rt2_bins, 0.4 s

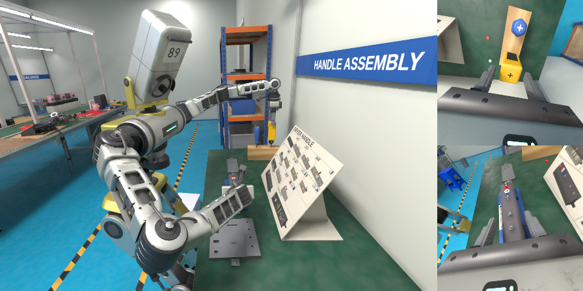R 338 50 62, -22 86 -46, 97 25 0, 60. L 470 526 226, 0 -1 -100, -12 99 -1, 60. Base. Camera 466 -655 524, -25 90 -35, 97 25 -4

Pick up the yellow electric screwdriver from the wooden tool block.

0 128 128 115 128 128 128 116 128 128 91 128 128 128 116 128 128 128
